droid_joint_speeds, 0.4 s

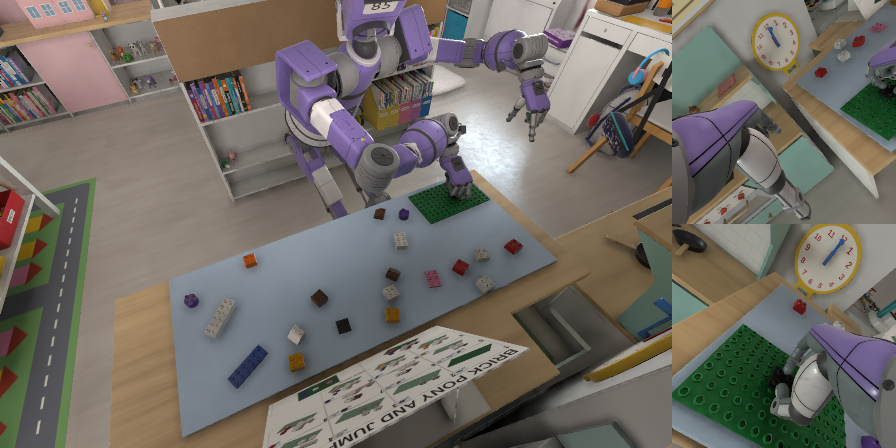R joints 107 10 -95 107 38 -102 111, 475 55 27, 1 0 -100, 96 -27 1, 8, tips 18 30 107, 18 61 108, 6 45 63, -10 43 56. L joints 65 69 -15 115 77 -77 5, 500 311 162, 0 0 -100, -90 43 0, 71, tips 15 12 123, 15 -104 124, 6 -44 74, -10 -41 66. Torso joints 326. Base. Camera 789 -665 753, -51 38 -77, 65 76 -5

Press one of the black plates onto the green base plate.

[-0.02, 0.02, -0.02, 0.02, -0.03, 0.02, 0.00, 1.00, 0.000, 0.000, 0.000, 0.000, 0.000, 0.000, 0.000, 0.000, 0.000, 0.000, 0.000, 0.000, 0.00, 0.00, 0.00, 0.00, 0.00, 0.00, 0.00, 0.26, 0.000, 0.000, 0.000, 0.000, 0.000, 0.000, 0.000, 0.000, 0.000, 0.000, 0.000, 0.000, 0.000, 0.000, 0.000, 0.000]
